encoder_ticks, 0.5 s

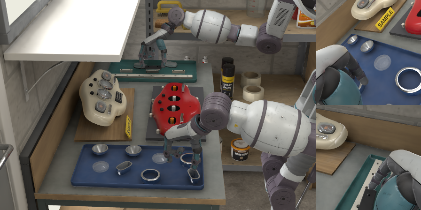R joints 14 29 12 99 59 -70 -4, 604 -389 62, -3 45 -89, 100 8 1, 49, tips 22 9 153, 22 101 155, 9 55 78. L joints -7 36 13 122 50 -67 -17, 457 386 68, -1 0 -100, -90 43 1, 41, tips 22 -16 153, 21 -100 155, 8 -54 93. Torso joints 539. Base. Camera 451 1592 925, 6 -88 -48, -100 -6 -1
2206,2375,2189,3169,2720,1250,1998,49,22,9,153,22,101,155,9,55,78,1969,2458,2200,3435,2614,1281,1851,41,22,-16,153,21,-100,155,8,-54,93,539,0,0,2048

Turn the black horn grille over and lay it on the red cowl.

2204,2417,2105,3310,2612,1198,1986,33,23,21,153,22,91,154,9,55,79,1968,2457,2200,3434,2614,1281,1851,42,22,-15,153,21,-100,155,8,-54,94,539,0,0,2048
